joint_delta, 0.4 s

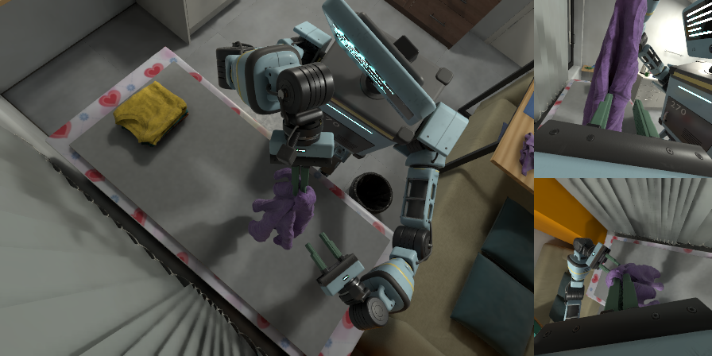R joints 137 16 -60 69 96 -97 41, 511 -36 537, 41 45 -79, 43 -86 -27, 3. L joints 92 25 -45 62 144 -90 -66, 538 92 350, -38 -92 -5, -93 38 0, 37. Torso joints 471. Base. Camera 718 -85 1086, -32 -3 -95, -54 83 16

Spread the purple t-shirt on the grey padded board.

R500500500500500500500502 L497496502503499506498510 B500500500
